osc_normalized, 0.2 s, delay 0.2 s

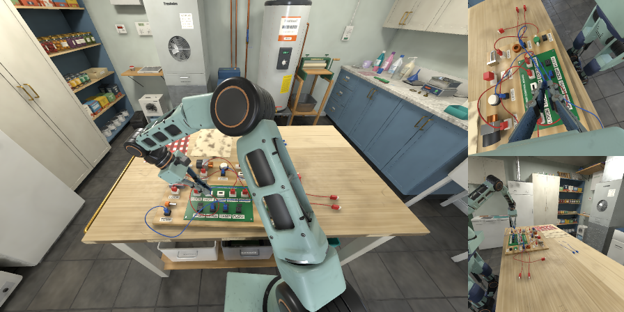R 361 276 162, 3 -58 -81, -100 0 -4, 9. Base. Camera 3 141 674, 73 5 -68, 6 -100 0

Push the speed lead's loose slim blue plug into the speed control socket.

[-0.030, 0.047, -0.152, -0.051, 0.013, 0.001, 1.00, 0.000, 0.000, 0.000]
